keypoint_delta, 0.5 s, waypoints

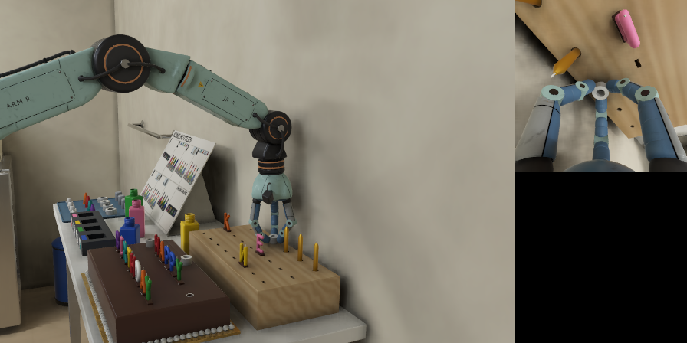R 42 340 1085, 5 100 3, -80 3 61, 18, tips 0 -18 146, 15 9 146, -14 8 146. Base. Camera 433, 0 17 98, 100 -2 0

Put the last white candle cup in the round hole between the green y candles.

R500482500488500510513499490t500505498i494497497m504496498 B500500500
